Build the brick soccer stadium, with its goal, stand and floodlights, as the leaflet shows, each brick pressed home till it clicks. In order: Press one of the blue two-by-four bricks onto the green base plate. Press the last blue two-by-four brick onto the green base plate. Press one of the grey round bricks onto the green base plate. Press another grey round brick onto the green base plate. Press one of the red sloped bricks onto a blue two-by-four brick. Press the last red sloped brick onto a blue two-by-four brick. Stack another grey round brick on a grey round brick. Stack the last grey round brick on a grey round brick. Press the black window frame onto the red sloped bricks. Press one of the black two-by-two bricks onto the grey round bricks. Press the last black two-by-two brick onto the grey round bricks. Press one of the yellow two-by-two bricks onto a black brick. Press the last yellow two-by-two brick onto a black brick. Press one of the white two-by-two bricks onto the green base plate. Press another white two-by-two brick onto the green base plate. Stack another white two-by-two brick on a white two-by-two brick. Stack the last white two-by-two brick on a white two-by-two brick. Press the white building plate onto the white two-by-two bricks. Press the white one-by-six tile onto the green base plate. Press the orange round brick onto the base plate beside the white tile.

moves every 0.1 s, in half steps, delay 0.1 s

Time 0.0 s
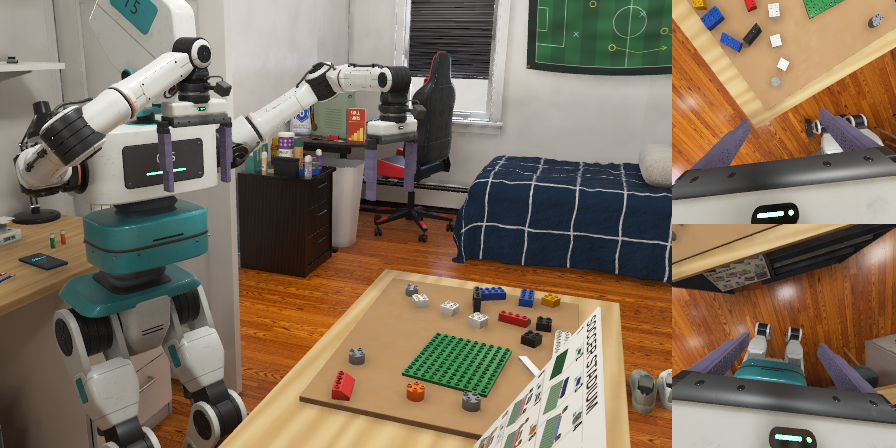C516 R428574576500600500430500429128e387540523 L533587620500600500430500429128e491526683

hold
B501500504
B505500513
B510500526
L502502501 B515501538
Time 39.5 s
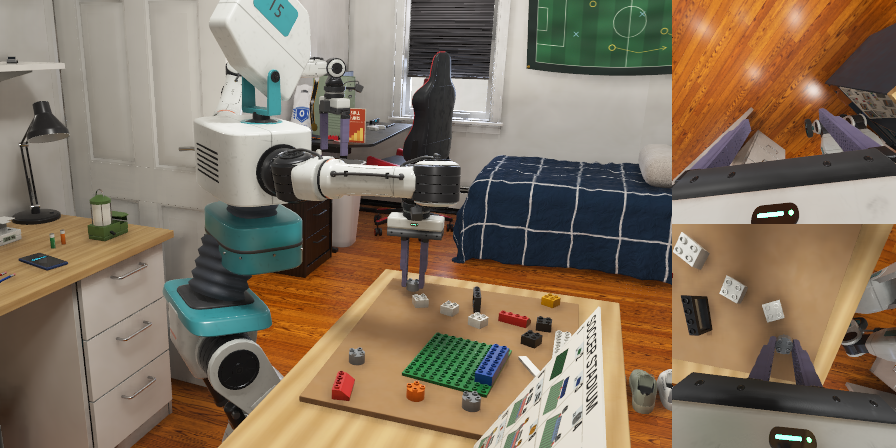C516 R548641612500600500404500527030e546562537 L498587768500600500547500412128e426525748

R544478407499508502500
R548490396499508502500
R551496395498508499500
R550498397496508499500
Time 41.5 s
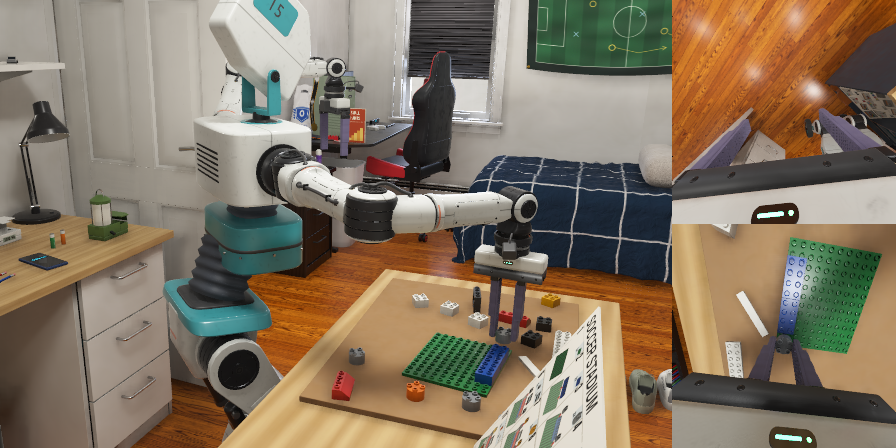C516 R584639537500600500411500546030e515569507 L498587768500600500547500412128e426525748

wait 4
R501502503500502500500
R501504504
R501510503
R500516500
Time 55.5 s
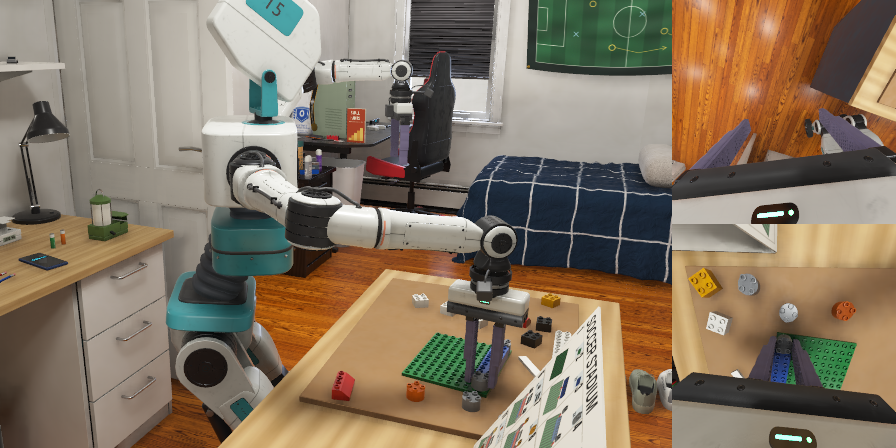C516 R565644502500600500412500547030e491568495 L548587736500600500510500401128e474525744

R500512500
R500514500
R500518500
R500520500
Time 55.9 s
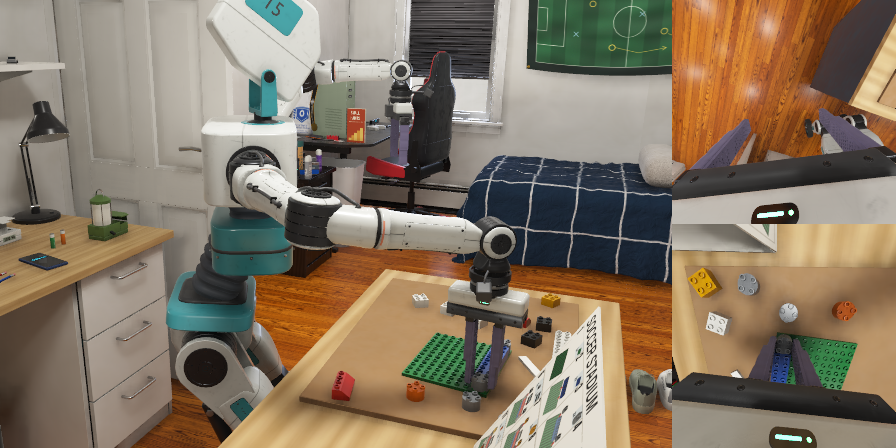C516 R565644502500600500412500547030e491568495 L548587736500600500510500401128e474525744

R500520500
R500524500
hold
R500524500500500500500
hold
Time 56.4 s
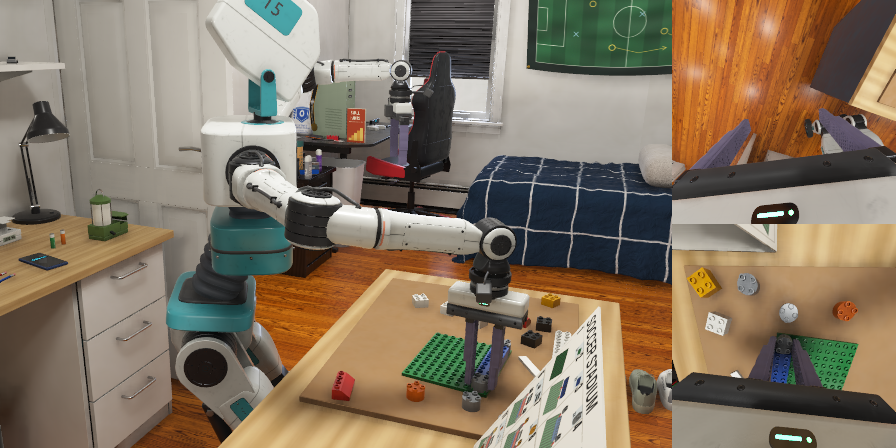C516 R565645502500600500412500547030e492568495 L548587736500600500510500401128e474525744

hold
R500512500
R500502500500500500512
R500500500
hold
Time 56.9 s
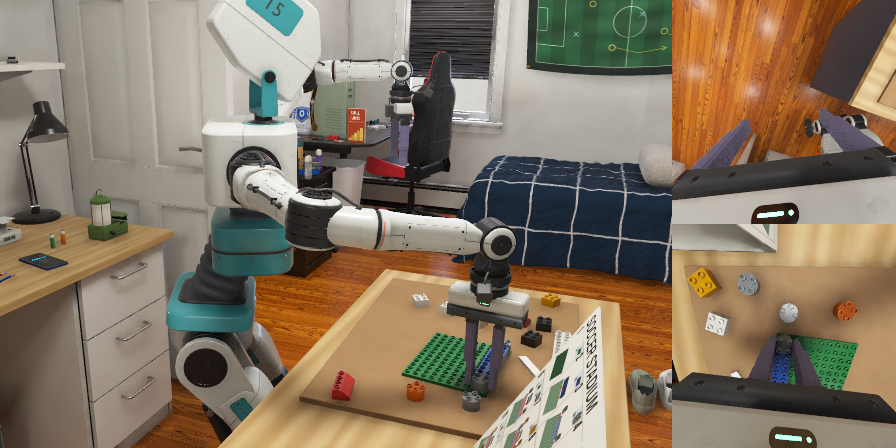C516 R565645502500600500412500547030e491568495 L548588736500600500510500401128e474525744

hold
R500498500
hold
hold
R500500500
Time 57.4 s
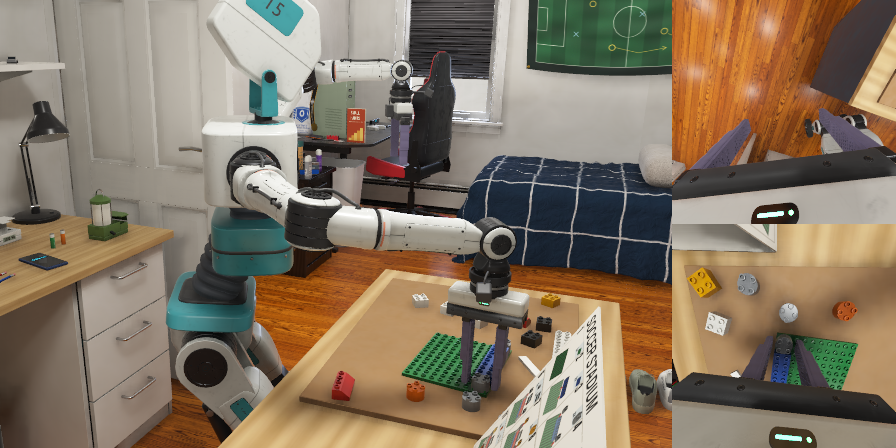C516 R565644502500600500412500547042e491568495 L548587736500600500510500401128e474525744

hold
R500498500
R500486500
R496470501500504500517
R473462499500520500500
R448462498500538500536
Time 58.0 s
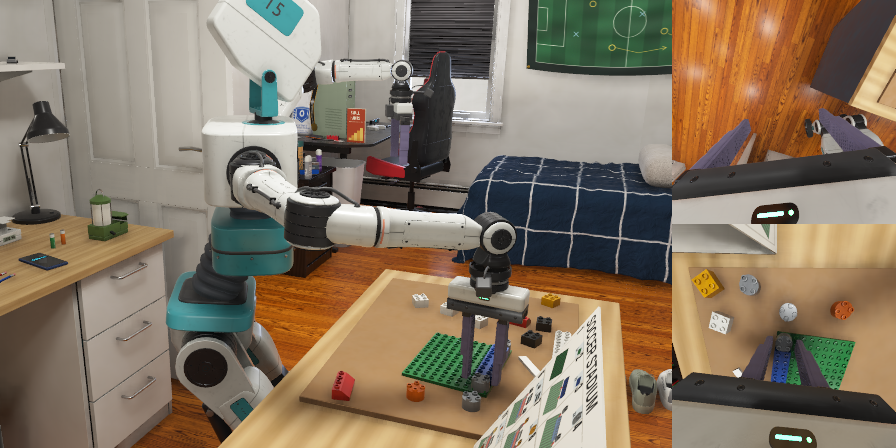C516 R565641502500600500412500548042e490568494 L548587736500600500510500401128e474525744

R426472499500548500500
R415486499502550501531
R411494500502550501500
R409496499501550503500
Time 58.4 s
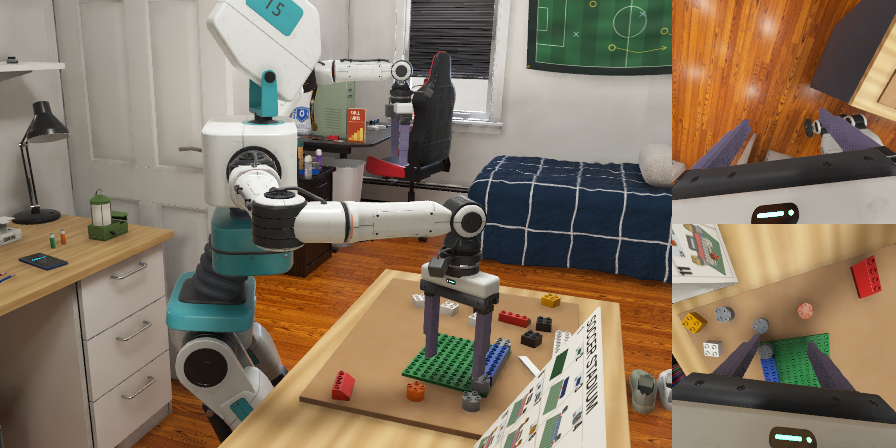C516 R550635502501600500432501574090e476567489 L548587736500600500510500401128e474525744

R409496499501552503500e414514492 Le501500498
R409498499501552503500e411522498
R409498499502550501500e414516503
R409498499501550503500e412514509
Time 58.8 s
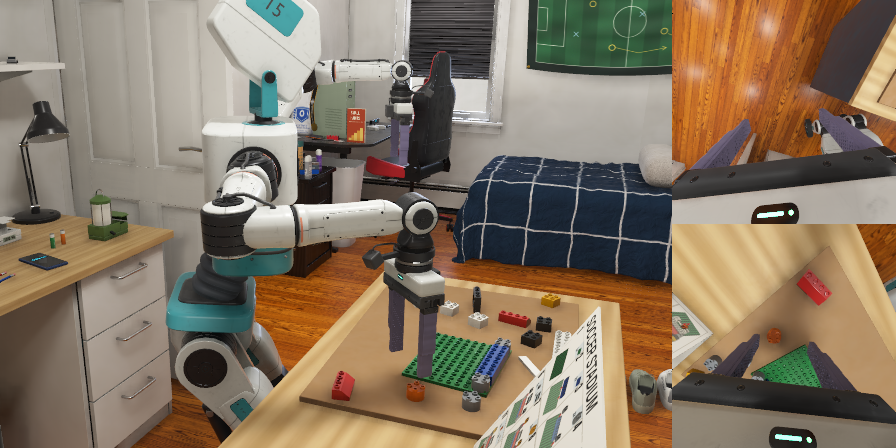C516 R531634501501600500466501594090e457570487 L548587736500600500510500401128e474525744

R411498500501550503500
R417502500502548501500
R428508499501542503500
R445514499499532502500
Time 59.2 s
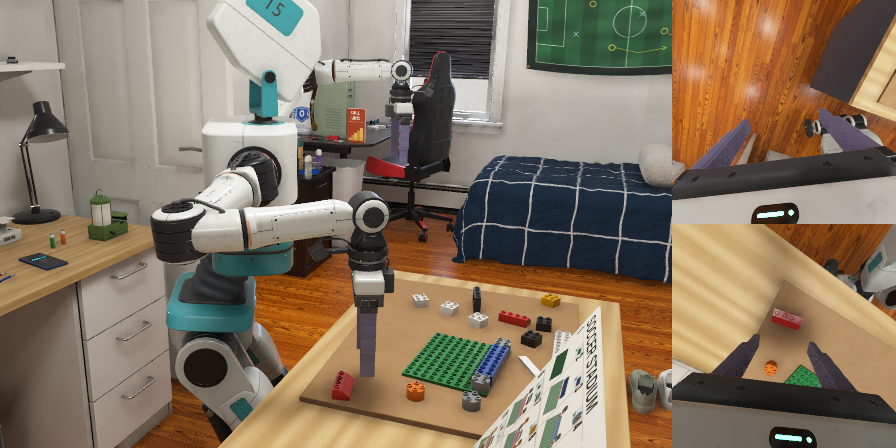C516 R512634501501600500503500600090e437573491 L548587736500600500510500401128e474525744

R470520500499518502500
R489522500e492504504
R498518499e500504500
R503510499e498504499
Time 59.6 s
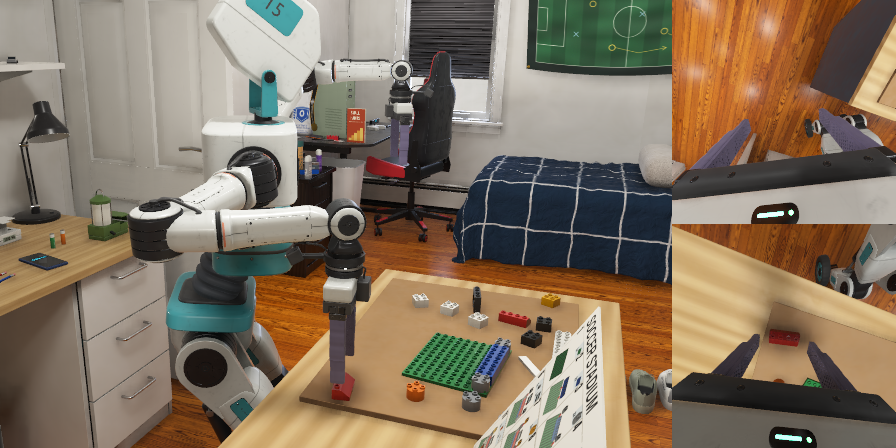C516 R504638501500600500518500598090e429573493 L548587736500600500510500401128e474525744

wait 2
R500500500
hold
R500502500
R502510501
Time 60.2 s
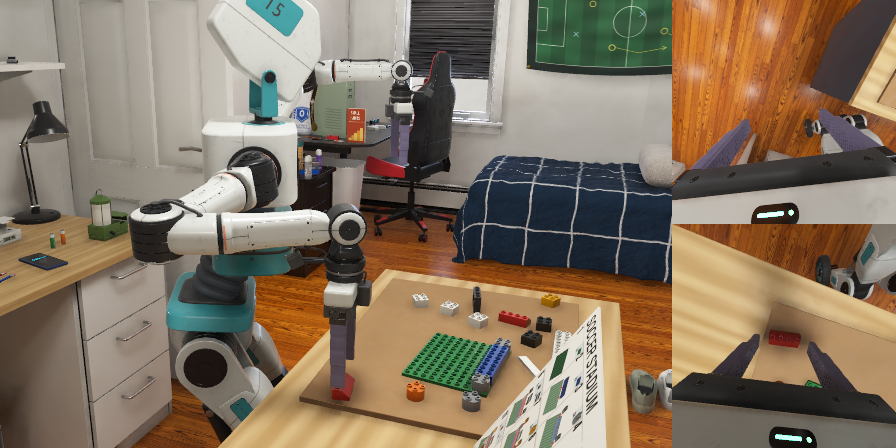C516 R504639501500600500518500598090e430574493 L548587736500600500510500401128e474525744

R504520501500498500490
R504528501
R502530501
R500524500
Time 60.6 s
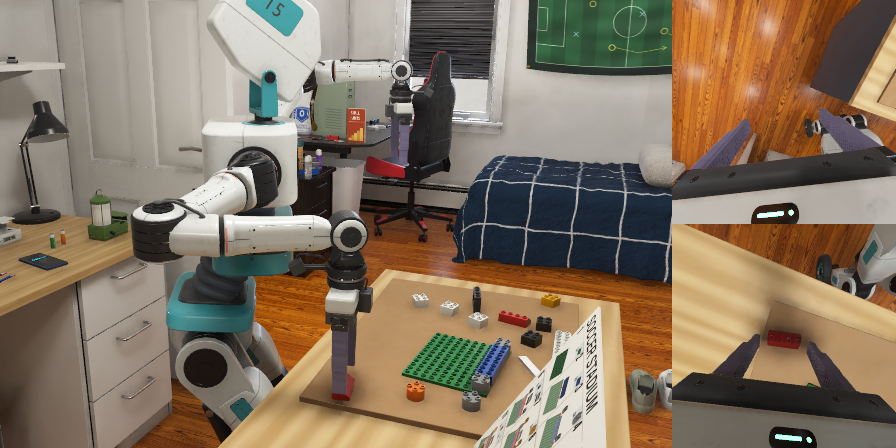C516 R505643501500600500517500599080e430573493 L548587736500600500510500401128e474525744

R500514500
R500506500
hold
hold
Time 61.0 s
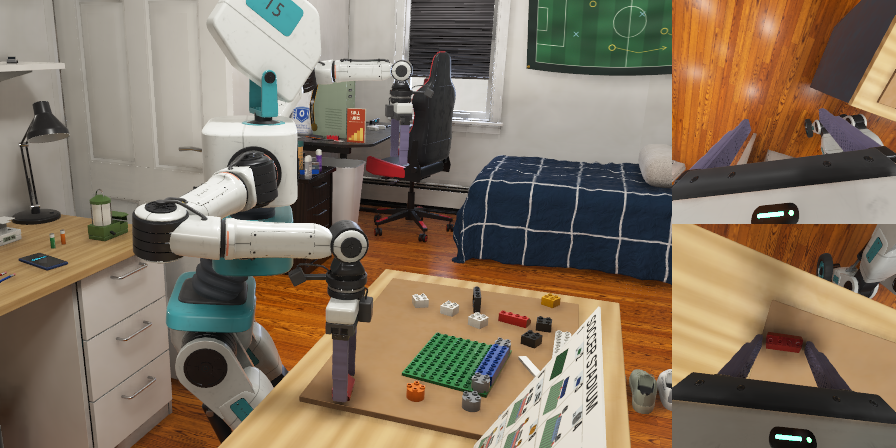C516 R505646501500600500517500599080e431573493 L548587736500600500510500401128e474525744

R500500500500500500460
R500500500500500500460
R500500500500500500460
hold
R500500500500500500460
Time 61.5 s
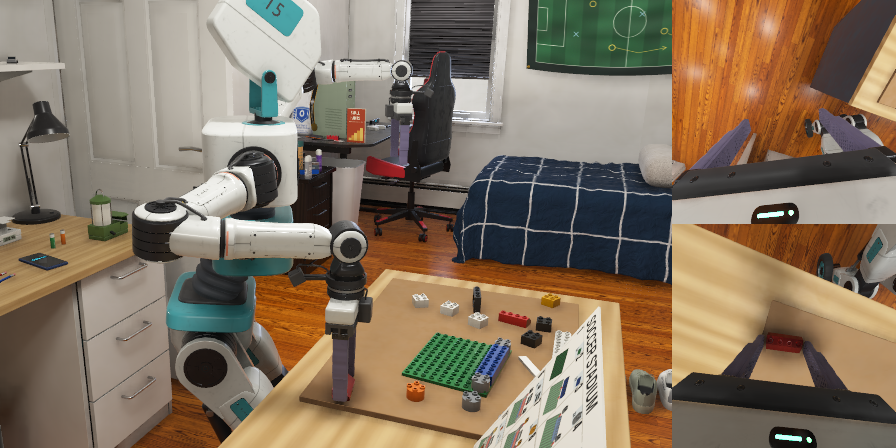C516 R505646501500600500517500599064e430573493 L548587736500600500510500401128e474525744

R500500500500500500490
R500500500500500500490
R500500500500500500490
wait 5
R500488500
R504476501500496500500
R519474507500476500500e517506493
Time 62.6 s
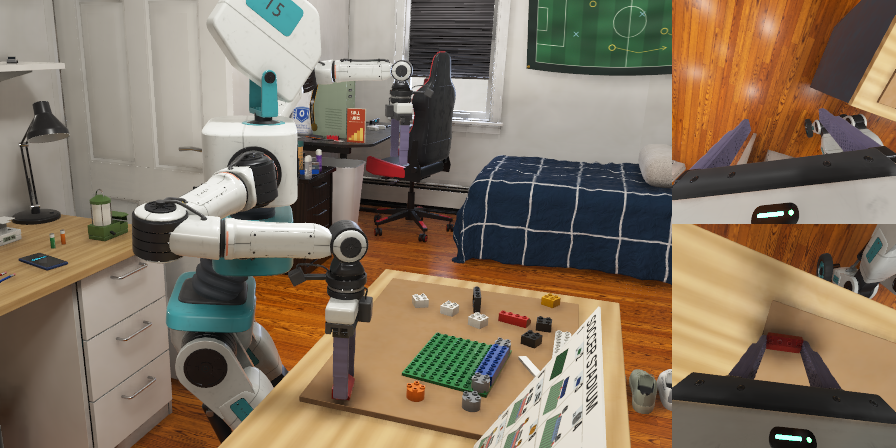C516 R505646501500600500517500599062e430573493 L548587736500600500510500401128e474525744

R538476514500454500500
R548482515500444500500
R551486516500444500500
R553490519500444500500
